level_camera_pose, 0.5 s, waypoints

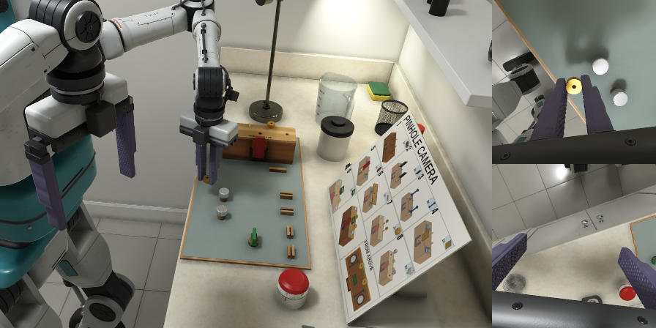R -187 457 511, 0 100 0, 50 0 86, 128. L -40 715 881, 1 100 -1, 89 -1 -46, 20. Base. Camera 789, 5 60 80, 100 -8 0
R453614378500600500550500586128 L490679470501600499589499454020 B500500500

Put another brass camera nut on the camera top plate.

L496675483500600500597500525000
